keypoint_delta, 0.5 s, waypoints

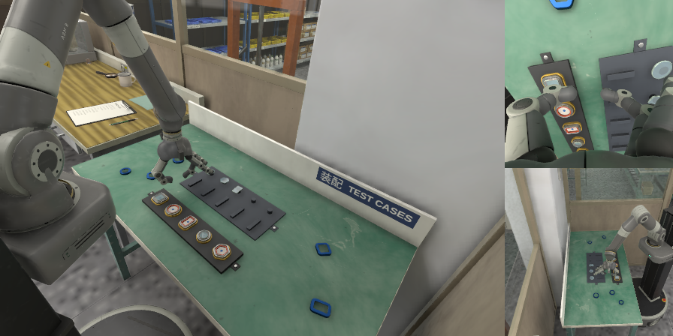R -236 627 779, 0 100 0, 82 1 58, 38, tips 0 -32 158, 30 125 157, 0 30 160, -30 120 161. Base. Camera 685, 4 58 81, 100 -6 0

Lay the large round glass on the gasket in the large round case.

R587509595488500516513500486t500500500i500499501m500500500r500504496 B500500500
